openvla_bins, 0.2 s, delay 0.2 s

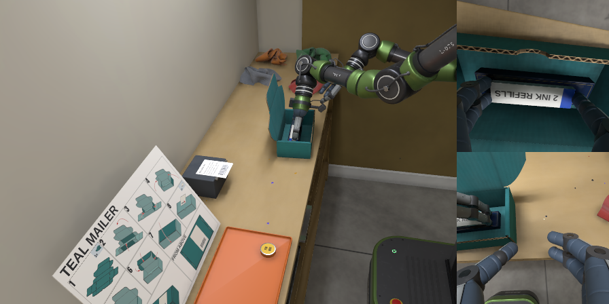R 368 -214 1470, -53 56 63, 26 -60 75, 39, tips 0 -29 145, 12 27 146, -12 28 147. L 246 -74 1407, -7 79 61, -23 58 -78, 105, tips 0 61 145, 12 -61 146, -12 -61 146. Base. Camera 1674, -10 -81 -58

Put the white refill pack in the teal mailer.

128 128 128 128 128 128 79 128 128 128 128 128 128 128 128 128 128 128 128 128 128 128 212 128 136 127 128 120 127 128 121 127 128 128 128
